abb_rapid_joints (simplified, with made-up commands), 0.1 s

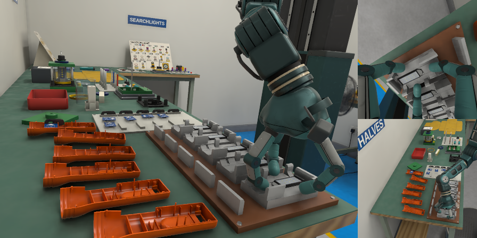R joints -55 11 68 40 -68 99, 238 345 23, 0 0 -100, 57 -82 0, 56, tips 0 -37 140, 31 18 142, -31 18 142. Torso joints 839. Base. Camera 537 634 225, -35 -90 -27, -94 34 8
MoveAbsJ [-55.4,10.8,68.0,40.2,-68.1,99.0], v10, fine, tool0;
g_MoveTo 55.6;
Set_thumb [0.0,-36.7,139.9];
Set_index [30.9,17.9,142.3];
Set_middle [-31.0,17.9,142.2];
Set_torso [838.9];
Set_base [0.0,0.0,0.0];

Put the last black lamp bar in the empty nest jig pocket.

MoveAbsJ [-55.3,9.6,73.1,39.4,-71.3,101.5], v300, fine, tool0;
g_MoveTo 65.1;
Set_thumb [0.0,-36.7,142.9];
Set_index [36.2,21.4,144.9];
Set_middle [-37.1,21.4,146.0];
